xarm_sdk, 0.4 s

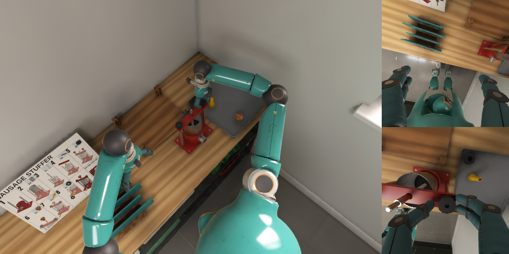R 454 -481 1052, 0 0 -100, 1 -100 0, 40, tips 0 -29 146, 12 28 146, -12 28 147. L 439 -30 1226, 0 0 -100, 0 -100 0, 126, tips 0 75 145, 12 -74 147, -12 -74 147. Base. Camera 90 81 2076, 29 -36 -88, -84 -54 -6
right.set_servo_cartesian([454.5, -481.1, 1051.5, -179.7, -0.3, 0.5])
right.set_gripper_position(269)
right.move_thumb(0.0, -29.3, 145.7)
right.move_index(11.5, 27.6, 146.1)
right.move_middle(-11.5, 28.0, 146.6)
left.set_servo_cartesian([439.0, -30.0, 1226.3, 179.9, 0.1, 0.1])
left.set_gripper_position(850)
left.move_thumb(0.0, 75.1, 145.4)
left.move_index(11.5, -74.1, 146.5)
left.move_middle(-11.5, -74.1, 146.5)
base.move(0.0, 0.0, 0.0)

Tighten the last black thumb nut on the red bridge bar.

right.set_servo_cartesian([452.6, -481.5, 1051.6, -179.8, -0.3, 52.0])
right.set_gripper_position(209)
right.move_thumb(0.0, -24.3, 145.7)
right.move_index(11.5, 23.6, 147.1)
right.move_middle(-11.5, 23.0, 146.7)
left.set_servo_cartesian([438.7, -30.0, 1226.6, 179.9, 0.0, 0.1])
